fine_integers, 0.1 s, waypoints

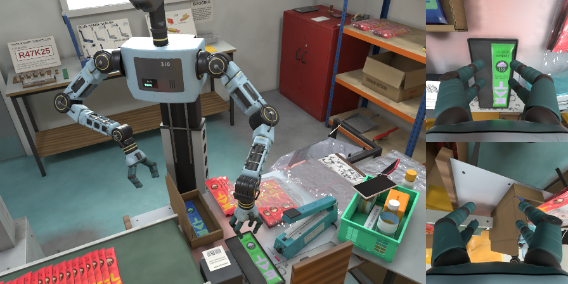R 289 -52 152, 31 48 -82, -84 55 0, 70, tips 19 -43 131, 19 43 131, -19 43 131, -19 -43 131. L 437 391 83, -1 -1 -100, -58 82 0, 40, tips 19 28 131, 19 -28 131, -19 -28 131, -19 28 131. Base. Camera 1362 506 1114, -81 -19 -56, -20 98 -5
28907,-5205,15248,-12250,22675,3890,6952,1857,-4277,13140,1857,4295,13129,-1857,4290,13130,-1857,-4289,13130,43668,39149,8331,9466,-29806,106,4016,1857,2832,13064,1857,-2803,13104,-1857,-2830,13108,-1857,2850,13077,0,0,0

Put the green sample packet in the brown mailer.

28867,-5210,15290,-12254,22677,3891,6922,1857,-4297,13140,1857,4352,13149,-1857,4352,13149,-1857,-4350,13150,45231,42304,6746,9514,-29907,-51,4065,1857,2851,13068,1857,-2893,13102,-1857,-2885,13106,-1857,2851,13064,-2,2,-1
